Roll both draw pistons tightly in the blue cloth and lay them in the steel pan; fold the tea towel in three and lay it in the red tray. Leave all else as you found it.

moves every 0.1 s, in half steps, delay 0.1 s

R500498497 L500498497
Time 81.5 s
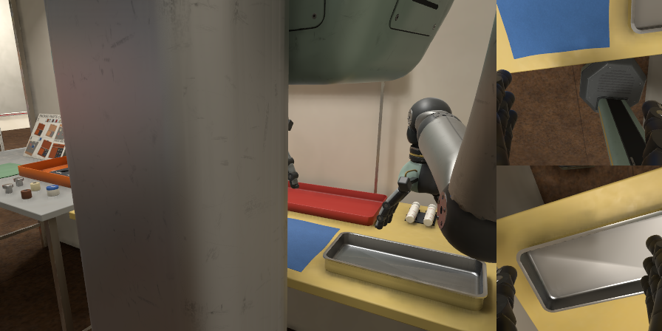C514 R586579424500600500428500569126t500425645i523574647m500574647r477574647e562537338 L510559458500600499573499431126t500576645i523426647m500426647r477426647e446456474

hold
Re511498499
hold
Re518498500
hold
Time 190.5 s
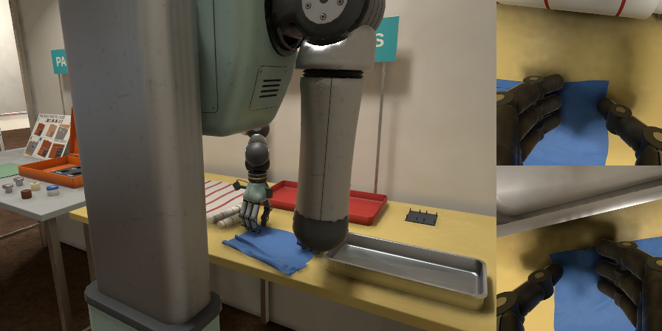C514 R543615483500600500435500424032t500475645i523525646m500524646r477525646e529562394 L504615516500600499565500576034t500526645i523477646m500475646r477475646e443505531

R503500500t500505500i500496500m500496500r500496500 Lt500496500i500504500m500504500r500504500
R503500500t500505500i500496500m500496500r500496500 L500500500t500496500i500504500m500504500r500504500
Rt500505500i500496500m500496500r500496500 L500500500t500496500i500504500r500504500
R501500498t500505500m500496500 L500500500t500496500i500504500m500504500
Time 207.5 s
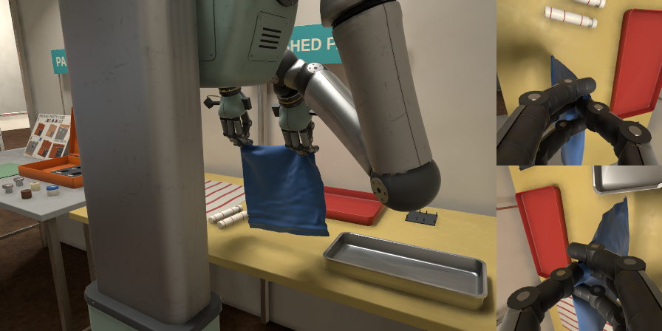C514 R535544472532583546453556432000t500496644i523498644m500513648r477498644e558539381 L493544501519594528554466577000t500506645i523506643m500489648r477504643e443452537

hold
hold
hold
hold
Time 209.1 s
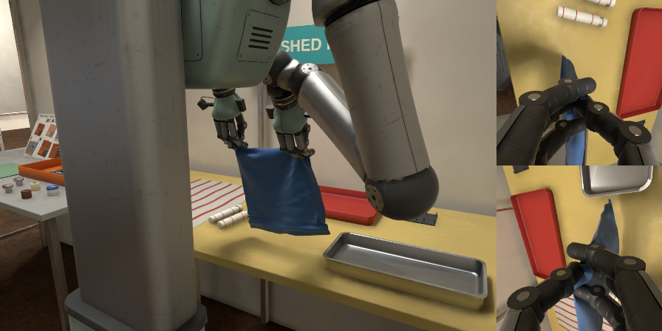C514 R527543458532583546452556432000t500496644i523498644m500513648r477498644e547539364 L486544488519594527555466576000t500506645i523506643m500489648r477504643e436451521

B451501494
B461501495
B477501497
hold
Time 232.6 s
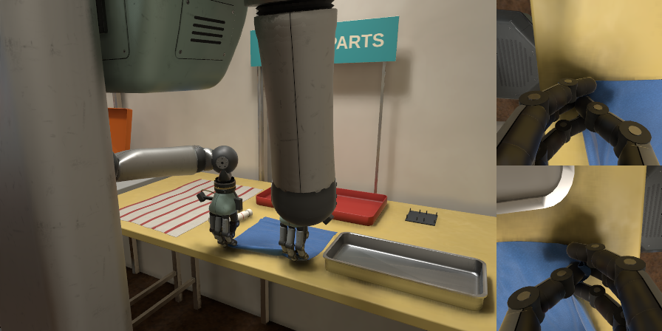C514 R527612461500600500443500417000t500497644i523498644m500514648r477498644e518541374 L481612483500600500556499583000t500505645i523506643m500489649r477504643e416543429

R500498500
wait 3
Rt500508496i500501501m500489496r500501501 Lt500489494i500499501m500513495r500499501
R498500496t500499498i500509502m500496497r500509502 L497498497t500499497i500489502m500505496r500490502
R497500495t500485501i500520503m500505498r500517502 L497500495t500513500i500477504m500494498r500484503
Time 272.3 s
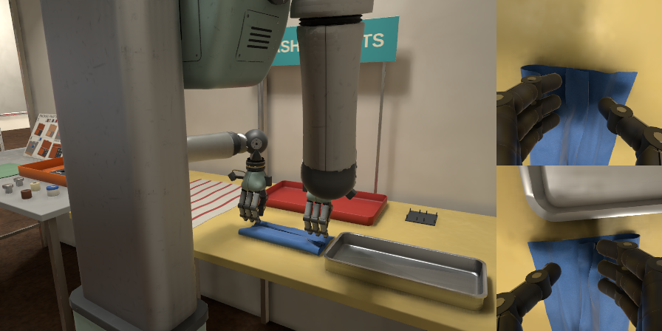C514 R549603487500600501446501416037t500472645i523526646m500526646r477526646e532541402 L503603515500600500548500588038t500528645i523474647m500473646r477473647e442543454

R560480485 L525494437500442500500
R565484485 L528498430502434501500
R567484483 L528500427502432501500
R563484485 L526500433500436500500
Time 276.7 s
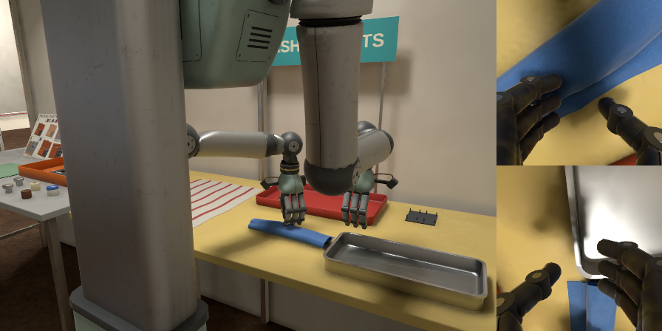C514 R573597482500600500446500416037t500472645i523526646m500526646r477526646e535540404 L530608516500600500470500595038t500528645i523474646m500473647r477474646e455537468

L510500519
L508500515
L504500508
hold
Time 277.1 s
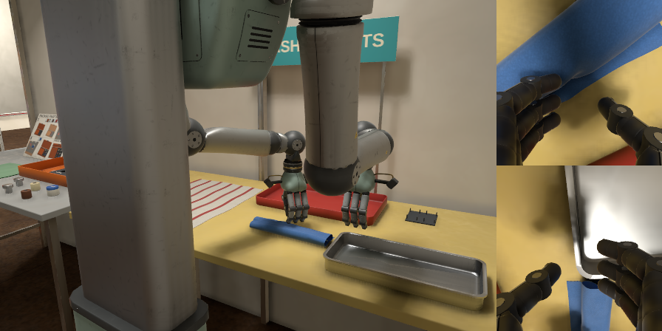C514 R573597482500600500446500416037t500472645i523526646m500526646r477526646e535540404 L532608519500600500470500595037t500528645i523473647m500473647r477474646e458535471

L498500499
hold
L498498499
L498492499i500499500
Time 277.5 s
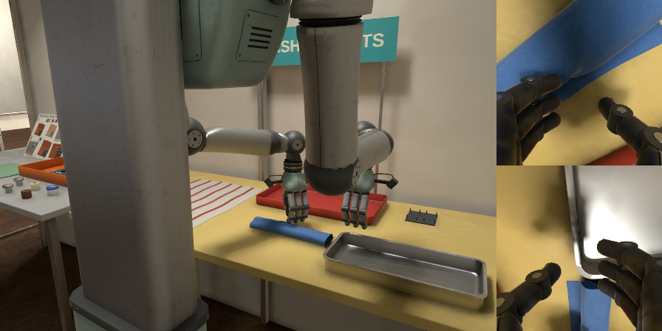C514 R573597482500600500446500416037t500472645i523526646m500526646r477526646e535540404 L532608519500600500470500595037t500528645i523473647m500473647r477474646e458535471

L497482497
L490476487
L480476470
R498498496 L469482450i500501500
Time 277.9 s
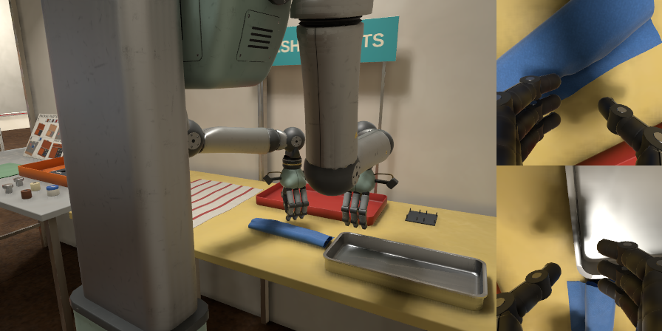C514 R573597482500600500446500416037t500472645i523526646m500526646r477526646e535540404 L531604517500600500470500595037t500528645i523473647m500473647r477474646e457536469

L461490435
L461496438
L468496452
L481498473
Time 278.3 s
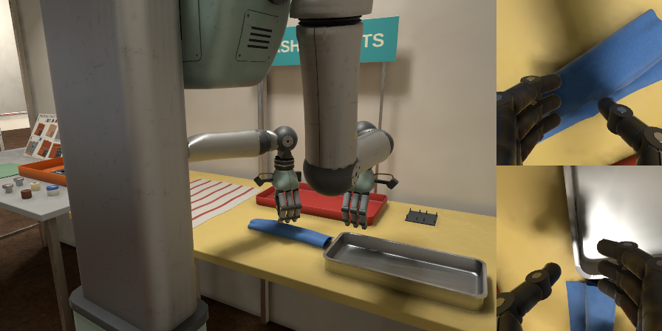C514 R573597482500600500446500416037t500472645i523526646m500526646r477526646e535540404 L522602504500600500470500595037t500528645i523474647m500473647r477474646e447541457

hold
hold
hold
R498498499 L493506486500504500500
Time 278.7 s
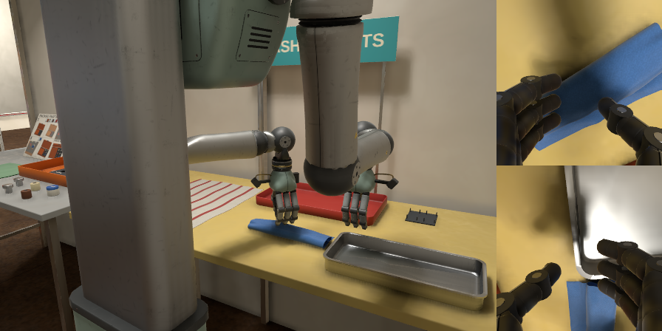C514 R573597482500600500446500416037t500472645i523526646m500526646r477526646e535540404 L522602503500600500470500595037t500528645i523474647m500473647r477474646e446542456

L488514477500508500500
L487518478500508500500
L492520485500506500500
L495518493
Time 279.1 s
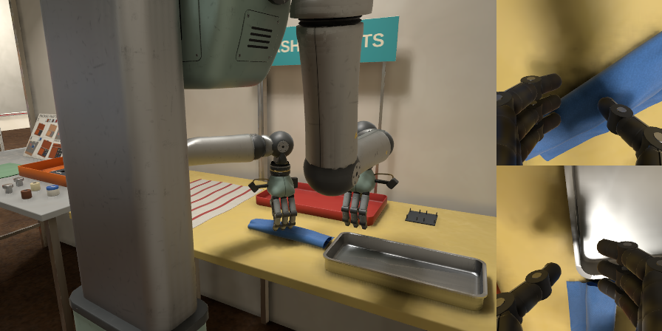C514 R573597482500600500446500416037t500472645i523526646m500526646r477526646e535540404 L520605499500600500474500597037t500528645i523474647m500473647r477474646e444542455

L498514499
hold
hold
hold
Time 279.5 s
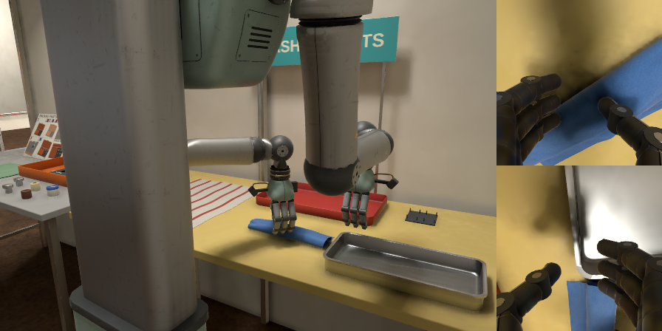C514 R573597482500600500446500416037t500472645i523526646m500526646r477526646e535540404 L520608499500600500475500597037t500528645i523474647m500473647r477474646e443542456

hold
L503500505
L508500512
L514500517
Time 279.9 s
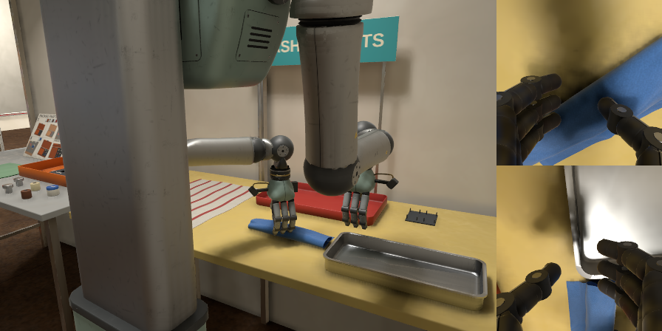C514 R573597482500600500446500416037t500472645i523526646m500526646r477526646e535540404 L520608500500600500475500597037t500528645i523474647m500473647r477474646e443542456

L518498523
L519498527
L519500527r500499501
L521502528
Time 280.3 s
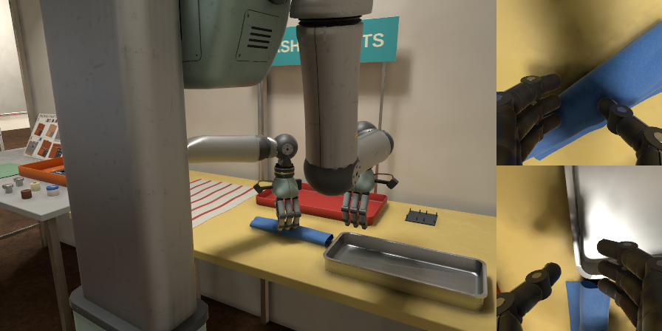C514 R573597482500600500446500416037t500472645i523526646m500526646r477526646e535540404 L524608505500600500475500597037t500528645i523474647m500473647r477474646e448541460

L521502528e524490521
L519502527r500498501e523490519
L515502523e520490522
L512502520
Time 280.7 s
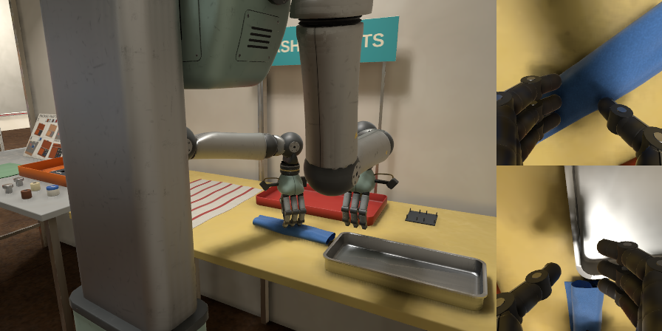C514 R573597482500600500446500416037t500472645i523526646m500526646r477526646e535540404 L529608512500600500475500597036t500528645i523474647m500474646r477473647e454538466

L510502516
Lm500498501
L499502502
hold
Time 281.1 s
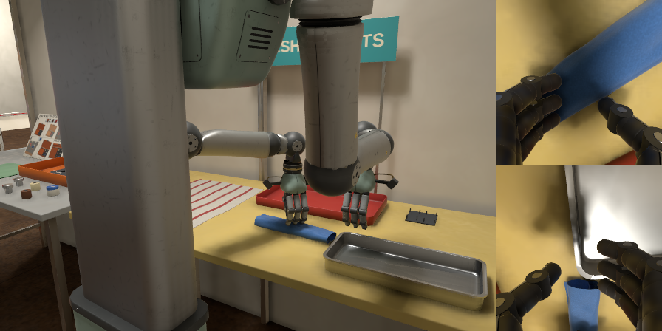C514 R573597482500600500446500416037t500472645i523526646m500526646r477526646e535540404 L531608514500600500475500597037t500528645i523474647m500474646r477473647e456537468

hold
L497502497500500500500r500501500
Lm500498501
hold
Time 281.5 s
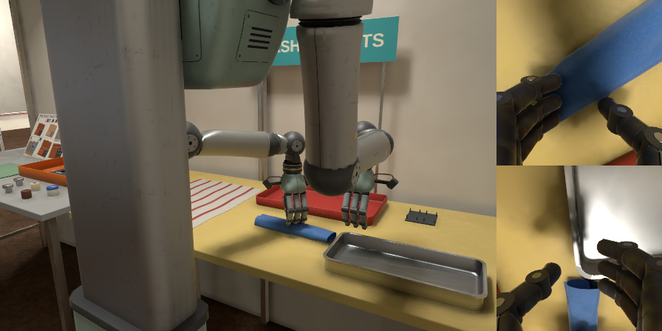C514 R573597482500600500446500416037t500472645i523526646m500526646r477526646e535540404 L531608515500600500475500597037t500528645i523474647m500474646r477473647e456537468

Lm500497501
hold
hold
L500502503
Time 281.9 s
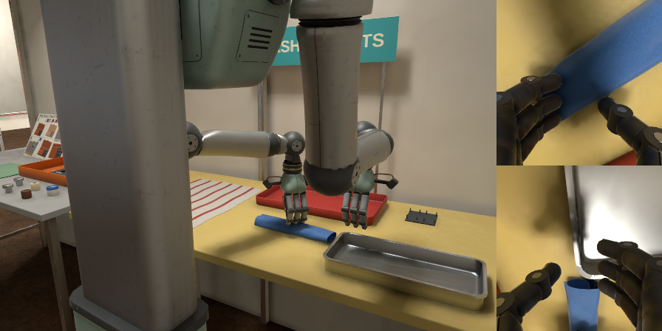C514 R573597482500600500446500416037t500472645i523526646m500526646r477526646e535540404 L531608515500600500475500597037t500528645i523474647m500474647r477473647e456537468

L507502511
L513502519
L516502521m500498500
L518502525m500500499
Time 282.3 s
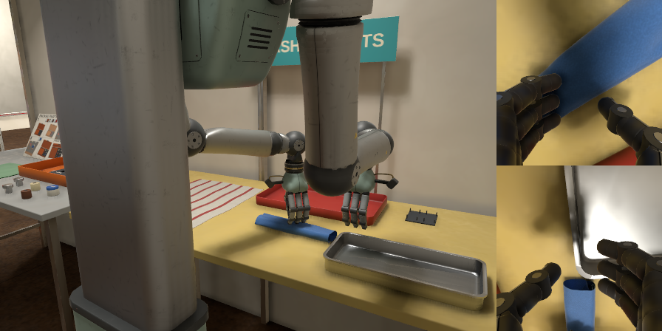C514 R573597482500600500446500416037t500472645i523526646m500526646r477526646e535540404 L533608518500600500475500597039t500528645i523474647m500472647r477474646e458536470

L519502527m500501499
L521500531
L521500531i500499500m500501500
L520500530
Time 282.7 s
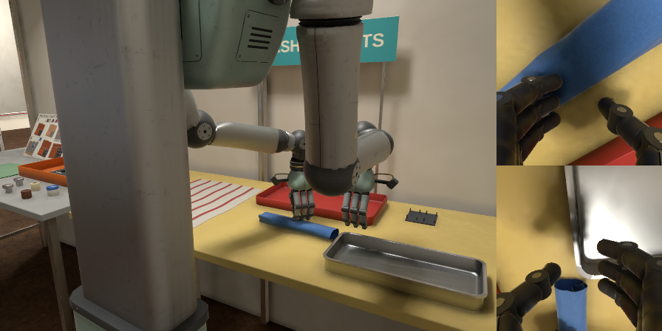C514 R573597482500600500446500416037t500472645i523526646m500526646r477526646e535540404 L539608525500600499475501597038t500528645i523474646m500473646r477474647e465530478

L518500525i500499500m500501501
L514498520
L513498516
L507498511
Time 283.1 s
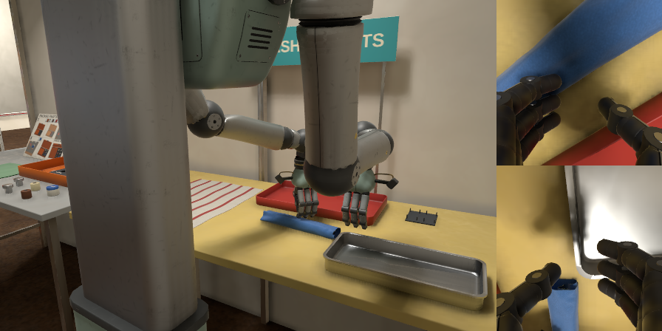C514 R573597482500600500446500416037t500472645i523526646m500526646r477526646e535540404 L542608530499600499475500597037t500528645i523474646m500473647r477474647e469526482

hold
Li500499501
L497500497
Rt500498500i500502500m500502500r500502500 Lt500501500i500498501m500499500r500499500
R495500503t500495500i500505500m500505500r500505500 L498494499t500504500i500494501m500495500r500495500
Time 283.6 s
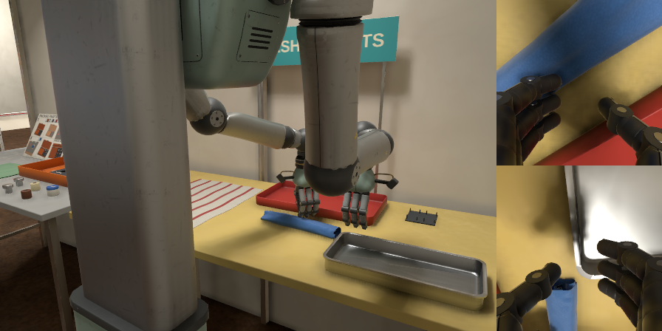C514 R573597482500600500446500416037t500472645i523526646m500526646r477526646e535540404 L543608531500600500475500597037t500528645i523474646m500474647r477474647e471524483

R491502511t500492500i500508500m500508500r500508500 L498486499t500508500i500489501m500492500r500492500
R485504521500502500500t500489500i500510500m500510500r500510500 L494478500501504498500t500510500i500487500m500490500r500490500
R480506527t500488500i500511500m500511500r500511500 L489474501501510498500t500512500i500489500m500489500r500489500
R477506530500502500500t500488500i500512500m500512500r500512500 L472480502500524500500t500512500i500490500m500488500r500488500
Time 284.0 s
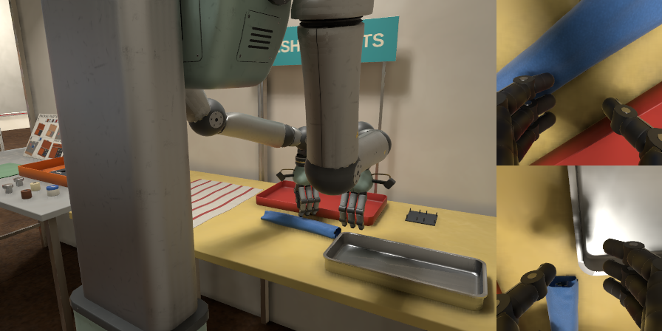C514 R571598485500600500446500416054t500463645i523535646m500535646r477535646e536540406 L542605531500600500477500597053t500536645i523463647m500465647r477465647e469526482

R477506530500502500500t500491500i500509500m500509500 L458490504500538500500t500510500m500491500r500491500
R477508530500504500500t500494500 L448496503500546500500r500494500
R476508532 L445498503498548499500
R477508530500502500500 L446498504498548499500
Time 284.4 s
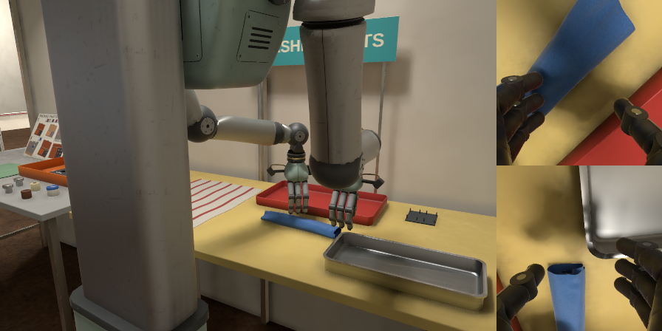C514 R566600492500600500444500417074t500454645i523545646m500545646r477545646e539538410 L533603532500600500506500600074t500546645i523455647m500455647r477455647e461530481

R477506530500502500500 L445498506500550500500
R477506530 L446498504500550500500
R477506530503502500500 L446498502499548502500
R482506524 L456498502499540502500e481506497
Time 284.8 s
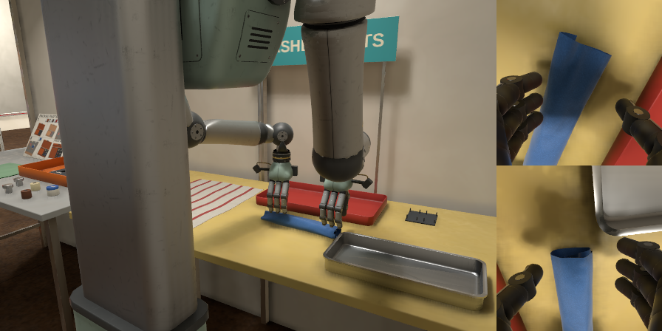C514 R562602498500600499443499418075t500453645i523546646m500546646r477545646e540536414 L523603533501600500538500593075t500547645i523455647m500455647r477454647e456532481

R487504518500502500500 L466498503500530500500
R494502508500502500500 L480498499500516500500
R497498500 L493498499500506500500
L500498497
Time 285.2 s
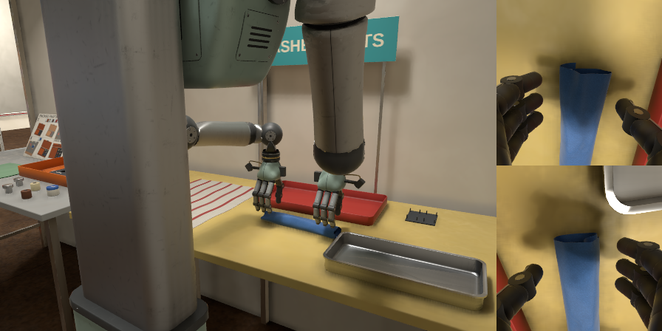C514 R559603503500600500442500419075t500453645i523546646m500546646r477545646e541534417 L515603534500600500558500581075t500547645i523455647m500455647r477454647e452534479

hold
hold
hold
R502512501 L503512503
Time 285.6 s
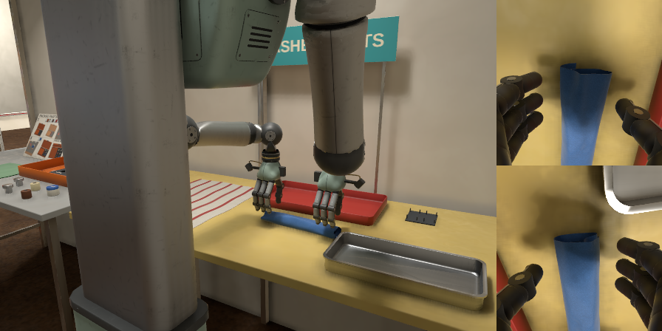C514 R559603503500600500442500419075t500453645i523546646m500546646r477545646e541534417 L516603534500600500558500581075t500547645i523455647m500455647r477454647e452534479

R503528503 L509526508
R504538501 L506536508
R501538498 L502538504
R500534497 L500534500
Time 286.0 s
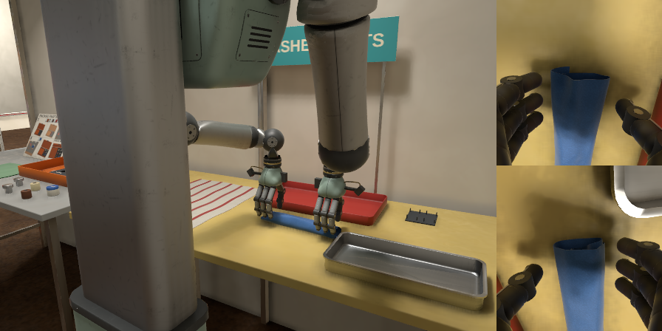C514 R559610503500600500442500419075t500453645i523546646m500546646r477545646e544533418 L517610535500600500558500581075t500547645i523455647m500455647r477454647e452532485

R498528496 L498528499
R500516497 L498516496
hold
hold
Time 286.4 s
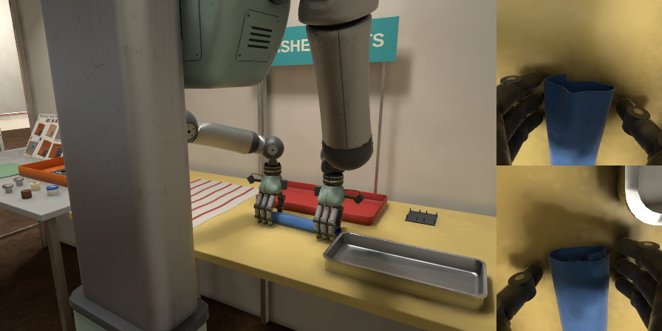C514 R559615503500600500442500419075t500453645i523546646m500546646r477545646e546532419 L517614535500600500558500581075t500547645i523455647m500455647r477454647e451531486

hold
Lt500483500i500511500m500511500
Lt500487502i500509501m500508501
Lt500481498i500509500m500511499
Lt500482497i500508501m500511499
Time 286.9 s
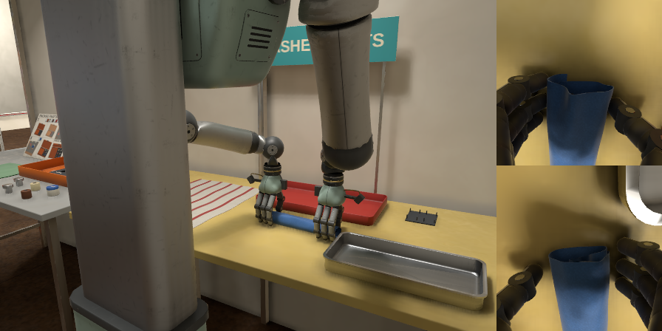C514 R559615503500600500442500419075t500453645i523546646m500546646r477545646e546532419 L517614535500600500558500581053t500534646i523463648m500463647r477454647e451531486

Lt500481496i500508500m500511499
Lt500485497i500508500m500511498
Lt500487498i500509500m500511498
Lt500488498i500509499m500511497
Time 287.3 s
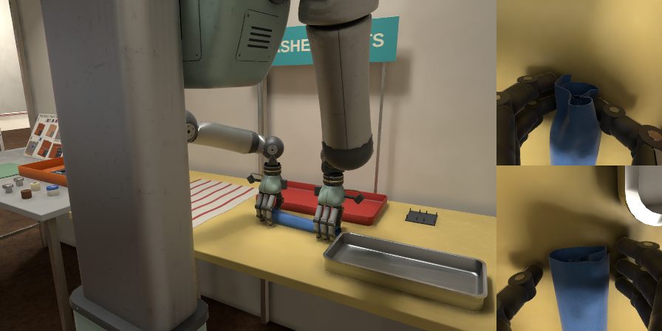C514 R559615503500600500442500419075t500453645i523546646m500546646r477545646e546532419 L517614535500600500558500581021t500516642i523471648m500477645r477454647e451531486

Lt500488497i500509499m500511497
Lt500488497i500509499m500510496
Lt500488496i500508499m500510496
Lt500490497i500507499m500510496
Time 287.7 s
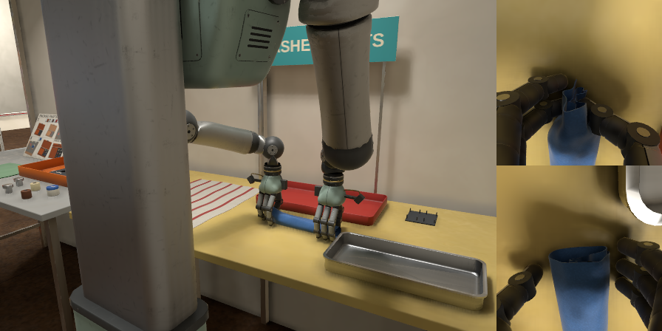C514 R559615503500600500442500419075t500453645i523546646m500546646r477545646e545532419 L517614535500600500558500581001t500505640i523482647m500486642r477454647e451531486

Rt500508500i500492500m500492500 Li500504500
Rt500515501i500491501m500491501 Lm500510496
Rt500517499m500489499
Rt500518498i500493501m500489499 Lt500493496
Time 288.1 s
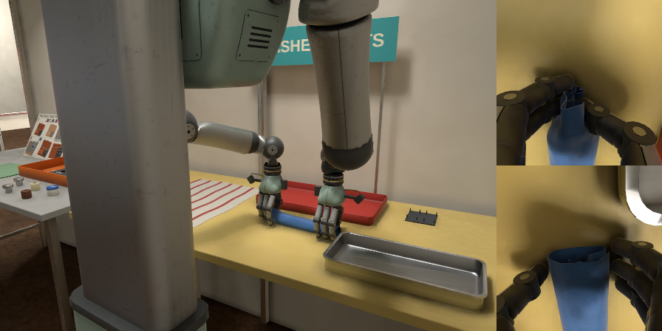C514 R559615503500600500442500419060t500461645i523539647m500539647r477545646e545532419 L517614535500600500558500581001t500503641i523486647m500485643r477454647e451531486

Rt500517498i500493501m500489499 Lm500510496
Rt500515498i500493500m500489498
Rt500513498i500492500m500489497
Rt500513497i500492500m500489497
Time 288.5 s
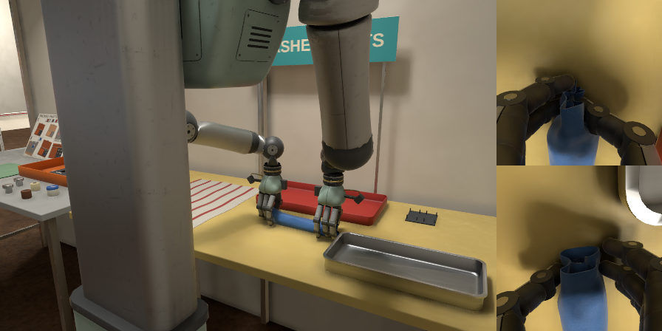C514 R559615503500600500442500419025t500481643i523530648m500524644r477545646e545532419 L517614535500600500558500581001t500503641i523486647m500485643r477454647e451531486

Rt500513497i500492500m500489497
Rt500512497i500492499m500490497
Rt500512497i500492499m500491497
Rt500512496i500492499m500492497
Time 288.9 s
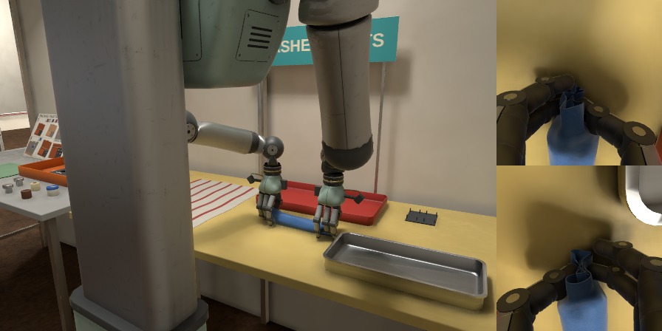C514 R559615503500600500442500419003t500493640i523522647m500514641r477545646e545532419 L517614535500600500558500581001t500503641i523486647m500485643r477454647e451531486

Rm500492498
hold
hold
R498496499 L500496497
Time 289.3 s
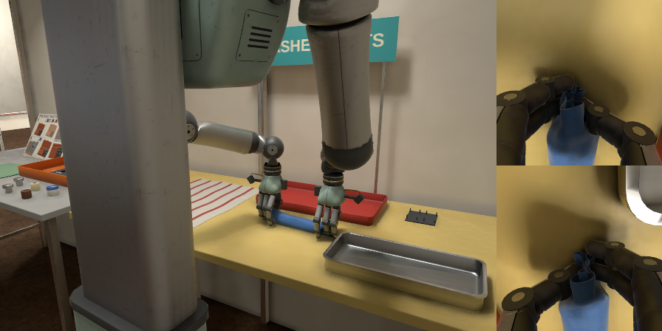C514 R559615503500600500442500419002t500496641i523515647m500515643r477545646e545532419 L517614535500600500558500581001t500503641i523486647m500485643r477454647e451531486

hold
R498496499 L501496496
hold
hold
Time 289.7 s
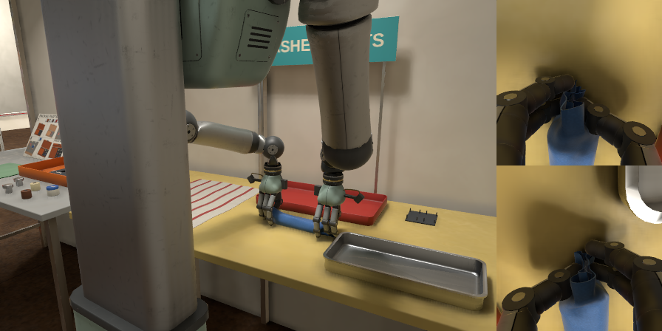C514 R559614503500600500442500419002t500496641i523515647m500515643r477545646e545532419 L517614535500600500558500581001t500503641i523486647m500485643r477454647e451531486

R497498497
L500496497
R498496499
hold
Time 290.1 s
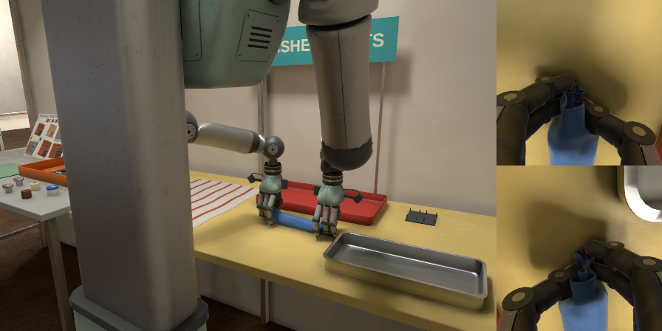C514 R559614503500600500442500419002t500496641i523515647m500515643r477545646e545532419 L517614535500600500558500581001t500503641i523486647m500485643r477454647e451531486

hold
L498496499
R500490497 L498490499
R500480497 L500480497
R498468499 L500468497
